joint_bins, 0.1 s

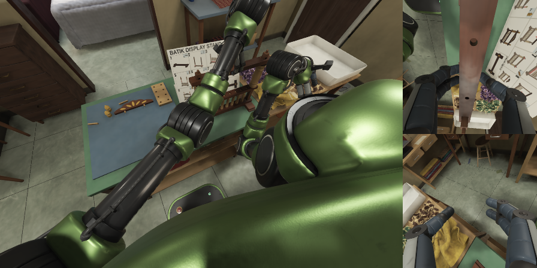R joints 40 23 139 -45 -97 144, 273 -618 280, -46 -60 -65, -62 75 -25, 58, tips 0 -38 145, 12 37 147, -12 37 147. L joints -57 74 51 -26 -94 -130, 513 -386 300, -3 -17 -99, 100 -2 -3, 29, tips 0 23 144, 12 -23 146, -12 -23 146. Torso joints 485. Base. Head -26 61. Camera 93 -32 673, 43 -21 -88, -43 -90 0

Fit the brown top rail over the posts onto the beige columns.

128 128 128 128 128 128 119 128 128 128 128 128 128 128 128 128 128 128 128 128 128 128 29 128 128 128 128 128 128 128 128 128 128 128 128 128 128 128
